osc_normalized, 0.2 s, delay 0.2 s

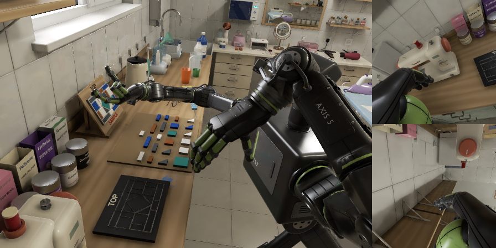R 578 -280 378, 73 5 69, 30 87 -38, 96, tips 15 -12 123, 24 105 124, 6 106 125, -10 40 66, -22 39 60. L 315 183 384, 0 0 -100, -100 0 0, 96, tips 15 12 123, 21 -106 124, 4 -106 125, -13 -107 122, -28 -104 102. Base. Camera 507 635 725, -21 -85 -48, -98 19 7

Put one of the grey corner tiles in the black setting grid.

[0.018, 0.041, -0.273, 0.409, 0.516, 0.090, -1.00, 0.000, 0.000, 0.000, 0.000, 0.000, 0.000, 0.000, 0.000, 0.000, 0.000, 0.000, 0.000, 0.000, 0.000, 0.000, -0.003, 0.000, 0.001, 0.000, 0.000, 0.000, -1.00, 0.000, 0.000, 0.000, 0.000, 0.000, 0.000, 0.000, 0.000, 0.000, 0.000, 0.000, 0.000, 0.000, 0.000, 0.000, 0.000, 0.000, 0.000]
